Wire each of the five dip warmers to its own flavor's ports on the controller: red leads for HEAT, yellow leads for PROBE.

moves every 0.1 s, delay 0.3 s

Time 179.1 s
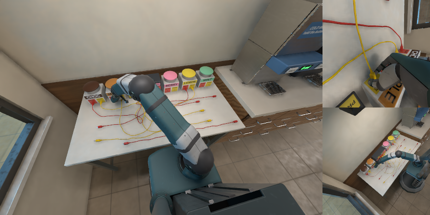C555 R416674395517574565411539478009t517530624i515565625m507544564e484570321 E488555

R495479481497506505500i500499500m500500502
R493475474494512509500t499500500m500500502
R493477472490519513500
R493482473489522514500m500500502
R493486475488522515500m500500502
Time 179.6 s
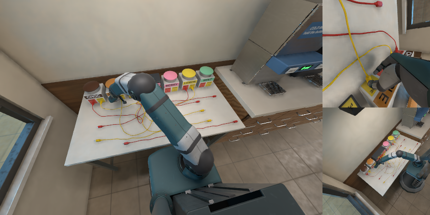C555 R415669389517577561408534483011t516528624i515566625m506543571e485566318 E488555

R493489476488522515500
R494490477488521515500
R494491477487521515500
R494493477487521515500
R494495477486521515500
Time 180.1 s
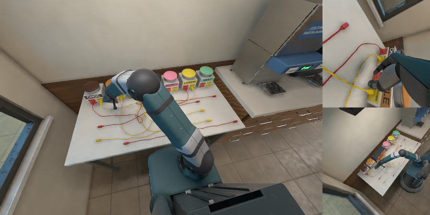C555 R411661375513592537402507517011t515528624i515566625m506543574e488557310 E488555

R495497477486520515500
R496499476486520515500
R496501475485519516500
R495503476485519516500
R495505476484519516500
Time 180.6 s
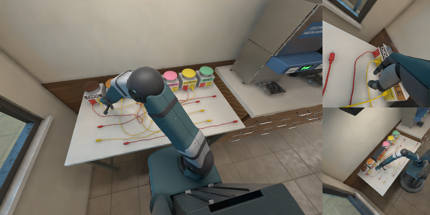C555 R408658362495599510416490553011t515528624i515566625m506543574e490551305 E488555

R495506476484518516500
R496509476483518516500
R496513477483517515500
R497518480483516515500
R499524487485515513500
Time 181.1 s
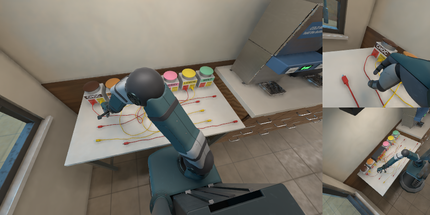C555 R404660348465593489443489582011t515528624i515566625m506543574e490549301 E488555

R500527493489511510500
R500519498494506505500
R500508500497503502500
hold
R501500500500500500500
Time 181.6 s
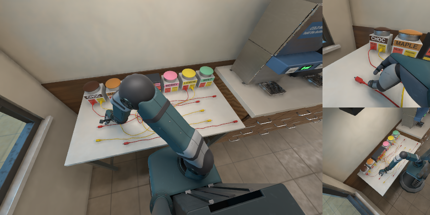C555 R402671340441578478467502595011t515528624i515566625m506543574e484555302 E488555

hold
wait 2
R490502496500498500500
R479505491500497500500
R473510489500496500500
R474513489500496500500
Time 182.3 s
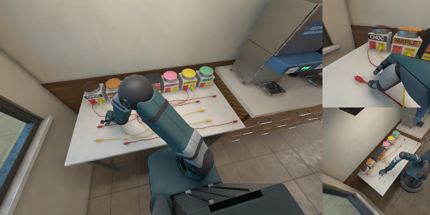C555 R402672340440577478469503595011t515528624i515566625m506543574e483556303 E488555

R483515493
R493515497500499500500
R499510499
hold
hold
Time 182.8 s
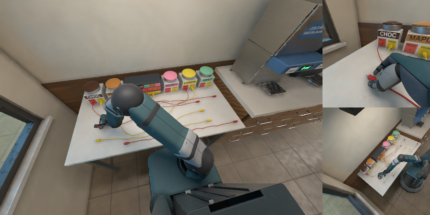C555 R391678335442577474463503593011t515528624i515566625m506543574e476563302 E488555

Rt500505500i500497500
hold
Rt500505500i500496500
Rt500505500i500496500
Ri500496500
Rt499505500i500496500
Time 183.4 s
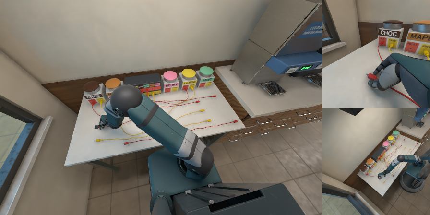C555 R390679335442577474463503593009t515530624i516565625m506543574e475565302 E488555

Rt500504499i500495499
Rt501514495i502486495m500500498
Rt502523490i504477490m500500497
Rt502524489i504476489m500500497
Rt502525489i503475489m500500497
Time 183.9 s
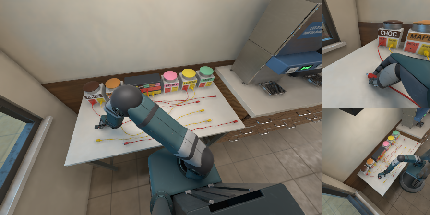C555 R390679335442577474463502593002t516535625i516562626m506543574e475565302 E488555

Rt502524490m500500497
Rm500500497
Rm500500497
hold
Rt503523490m500500497
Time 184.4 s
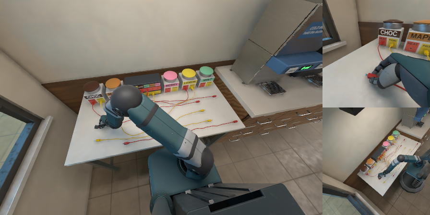C555 R390680335442577474463503593000t516537624i519560625m506543569e475565302 E488555

R501499501
R501488501499501500500
R503475502498502500500t504521492i501478491m500501498
R514465507495506501500t504513496i499485495m500501498
R526465513492511501500t505509497i498488496
R536473520489515502500t505511497i497487495m500501499
R544482524488518502500t505515495i501484494
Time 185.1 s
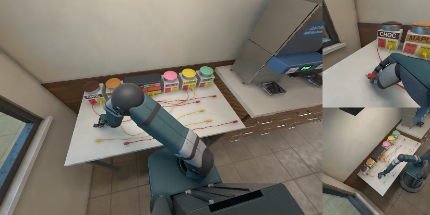C555 R391674335441577474464504593000t514538624i520560626m506543565e478561301 E488555

R548490526488520502500t503518493i502482493
R549494527488520503500t502520492i503481492
R549496527488521503500t502522491i504478491
R549497527488522503500t502524489i505476489
R550498527488522503500
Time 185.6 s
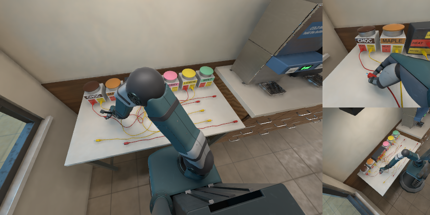C555 R410661346432570478491522597001t518536624i516560625m506545563e492548301 E488555

R551498528489523504500t501524490
R550499527490523504500
R550499527490523504500
R550499527490524504500
R551499528490525505500
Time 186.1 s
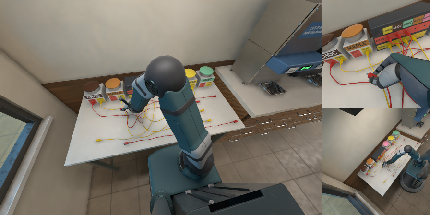C555 R435659360421561494526543586000t518537624i516560625m506545563e504543303 E488555

R551499528491525505500
R550498527491525505500
R550498526491525505500
R549497528492525506500
R546499532493524506500
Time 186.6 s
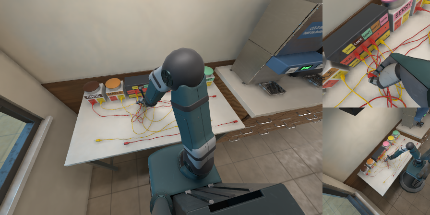C555 R461658374418555519554560559000t518537624i516560625m506545563e514540305 E488555

R540502535493523505500t500524490i505476489
R525508534494516504500
R509511531497509502500
R502509521499505501500
R502504510
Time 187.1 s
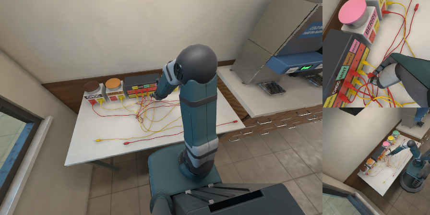C555 R484658390427551546565573522000t518537624i516560625m506545563e521540309 E488555

R502500503t500521492i504478491
Rt499513495i502485494
Rt499510497i502489496
hold
hold
